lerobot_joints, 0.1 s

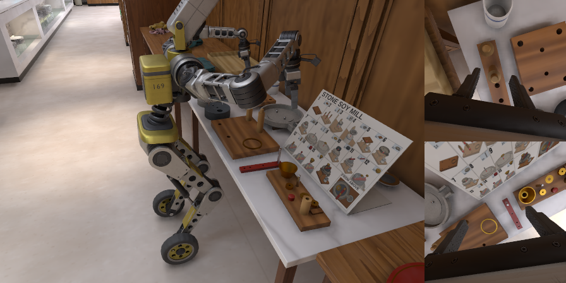R joints 134 73 -110 114 -78 100 60, 382 -341 282, 17 -6 -98, -34 -94 0, 110. L joints 104 61 -106 78 -79 73 -13, 538 382 157, 23 -12 -97, -49 -87 0, 56. Torso joints 321. Base. Camera -180 -1158 697, 25 80 -54, 95 -30 1
{"right_j1.pos": 134.2, "right_j2.pos": 72.6, "right_j3.pos": -109.8, "right_j4.pos": 114.3, "right_j5.pos": -77.9, "right_j6.pos": 100.3, "right_j7.pos": 60.2, "right_grip.pos": 100, "left_j1.pos": 104.0, "left_j2.pos": 60.5, "left_j3.pos": -106.3, "left_j4.pos": 78.4, "left_j5.pos": -79.3, "left_j6.pos": 72.6, "left_j7.pos": -13.2, "left_grip.pos": 51, "t1.pos": 321.0, "forward.pos": 0.0, "left.pos": 0.0, "turn_left.pos": 0.0}

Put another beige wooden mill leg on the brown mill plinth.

{"right_j1.pos": 134.3, "right_j2.pos": 72.5, "right_j3.pos": -109.7, "right_j4.pos": 114.2, "right_j5.pos": -77.8, "right_j6.pos": 100.4, "right_j7.pos": 60.2, "right_grip.pos": 100, "left_j1.pos": 100.8, "left_j2.pos": 60.5, "left_j3.pos": -108.0, "left_j4.pos": 78.7, "left_j5.pos": -79.8, "left_j6.pos": 67.9, "left_j7.pos": -13.3, "left_grip.pos": 51, "t1.pos": 319.8, "forward.pos": -0.3, "left.pos": 0.0, "turn_left.pos": 0.0}
